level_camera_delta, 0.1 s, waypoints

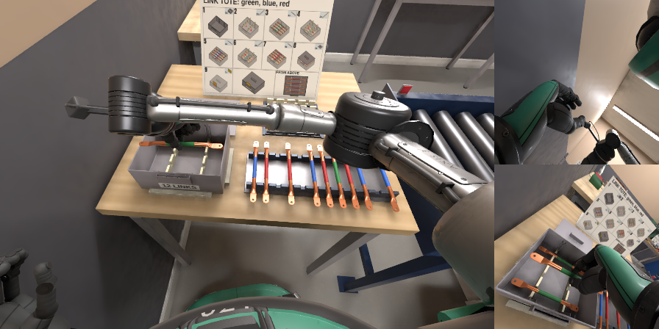R -152 370 337, 1 100 4, 10 -4 99, 0, tips 15 36 124, 17 56 126, 7 44 65, -9 41 58, -21 38 54. L -269 289 47, 33 -61 71, 89 46 -2, 21, tips 15 -29 124, 21 -64 126, 4 -65 125, -12 -65 122, -28 -67 110. Base. Head -10 49. Camera 481, 1 81 59, 100 -2 0

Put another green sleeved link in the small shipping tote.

R496509501500503500501t501509497i501490497m500500499r500499500l500501499 L501500499500500500501t500500500l500500500 B500500500 E501498
